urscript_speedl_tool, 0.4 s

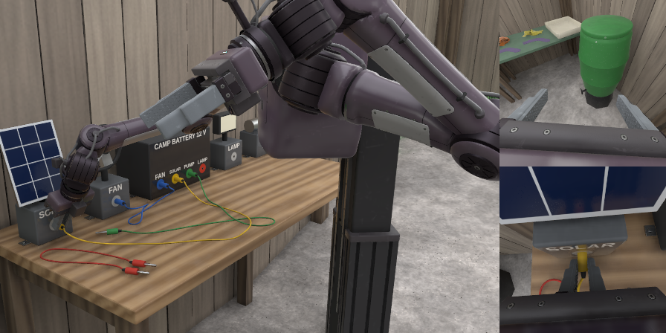R -487 581 1277, -44 84 31, 57 0 82, 15. L -100 139 593, -79 50 -35, -33 14 93, 110. Base. Camera 635, 1 31 95, 100 -2 0

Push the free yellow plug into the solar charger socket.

speedl(in_tool([0.000, 0.000, 0.000, 0.00, -0.01, 0.00]), a=5) # right
rq_move(187) # right
speedl(in_tool([0.000, -0.001, -0.001, 0.00, 0.00, 0.00]), a=5) # left
rq_move(0) # left
set_base([-0.001, 0.000, 0.001])
